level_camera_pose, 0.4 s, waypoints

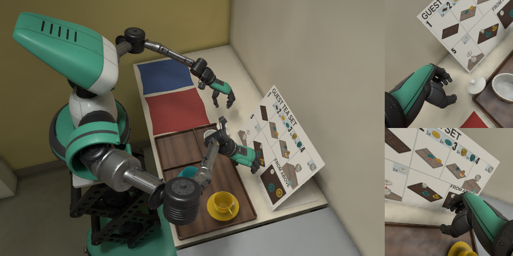R 151 1023 711, 3 99 11, 100 -2 -9, 45, tips 15 17 125, 21 77 125, 4 77 126, -13 77 122, -28 79 110. L 88 1026 1044, 1 100 -10, -100 1 8, 34, tips 15 -22 125, 21 -71 125, 4 -71 125, -13 -71 122, -28 -74 109. Base. Camera 1142, -4 75 66, 100 5 0
R538756428503599511600498491045t500500500i500500500m500500500r500500500l500500500 L522756511501600490400501508034t500500500i500500500m500500500r500500500l500500500 B500500500

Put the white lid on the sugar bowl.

Ri500499500m500500499 L526761504474596493407473476035
